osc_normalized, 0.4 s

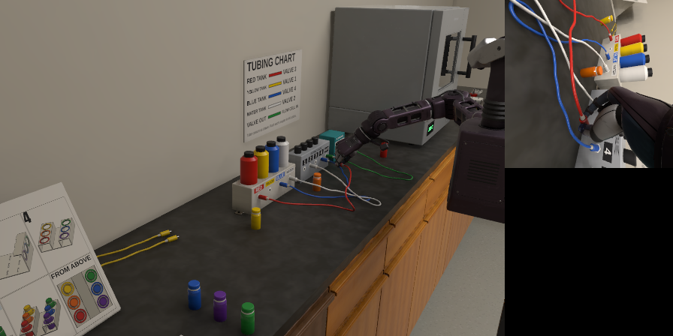R 551 -255 64, 44 -29 -85, 45 89 -8, 1, tips 13 30 104, 17 50 105, 5 38 53, -8 36 47, -19 35 43. Base. Camera -96 1279 653, 52 -78 -35, -83 -56 1

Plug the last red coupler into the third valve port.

[0.096, 0.011, -0.003, -0.063, -0.061, 0.432, 1.00, -0.002, -0.069, 0.029, -0.015, 0.055, 0.026, 0.000, 0.000, -0.006, 0.000, 0.000, 0.000, 0.000, 0.000, 0.000, 0.000, 0.000, 0.000]
